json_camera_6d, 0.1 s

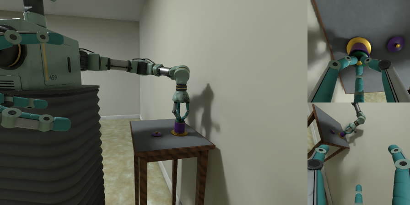R -175 -23 247, 68 3 74, 70 -33 -63, 142, tips 0 -82 147, 71 41 147, -71 41 147. L 147 83 815, -1 98 18, -81 10 -58, 10, tips 0 14 146, 10 -6 146, -12 -6 146. Camera 314, 1 -98 -17
{"right": {"position": [-0.175, -0.023, 0.247], "rotation": [-0.220, -0.945, 0.243, 0.704, -0.326, -0.631], "gripper": 0.142, "thumb": [0.000, -0.082, 0.147], "index": [0.071, 0.041, 0.147], "middle": [-0.071, 0.041, 0.147]}, "left": {"position": [0.147, 0.083, 0.815], "rotation": [0.583, 0.147, -0.799, -0.812, 0.096, -0.575], "gripper": 0.010, "thumb": [0.000, 0.014, 0.146], "index": [0.010, -0.006, 0.146], "middle": [-0.012, -0.006, 0.146]}}

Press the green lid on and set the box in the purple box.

{"right": {"position": [-0.175, -0.024, 0.247], "rotation": [-0.221, -0.945, 0.243, 0.704, -0.327, -0.631], "gripper": 0.142, "thumb": [0.000, -0.082, 0.147], "index": [0.071, 0.041, 0.147], "middle": [-0.071, 0.041, 0.147]}, "left": {"position": [0.147, 0.096, 0.816], "rotation": [0.583, 0.146, -0.799, -0.813, 0.098, -0.574], "gripper": 0.000, "thumb": [0.000, 0.008, 0.144], "index": [0.007, -0.004, 0.144], "middle": [-0.007, -0.001, 0.143]}}
